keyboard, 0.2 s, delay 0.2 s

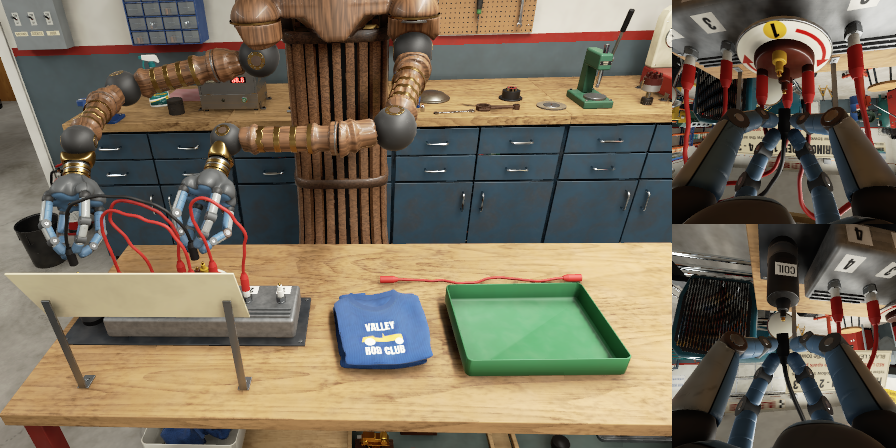R -623 579 908, 10 62 -78, 75 -56 -34, 18, tips 0 -26 179, 25 0 179, 8 12 175, -15 -7 177. L -336 563 895, -18 53 -82, 77 60 22, 18, tips 0 25 178, 25 0 179, 8 -12 175, -13 7 176. Base. Camera 787, -2 51 86, 100 3 0

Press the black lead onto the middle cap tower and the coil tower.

R> a1 x15 L> x15
